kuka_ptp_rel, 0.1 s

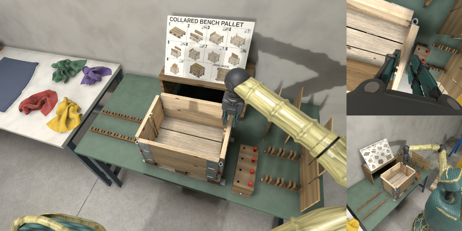R joints 151 63 44 110 -65 -93 55, 621 -417 302, 0 0 -100, -32 -95 0, 30. Torso joints 459. Base. Camera 87 -256 1062, 60 9 -79, 1 -99 -11

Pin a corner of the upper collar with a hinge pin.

PTP_REL {A1 -0.30, A2 0.05, A3 0.84, A4 -0.23, A5 0.05, A6 -0.61, A7 0.10}
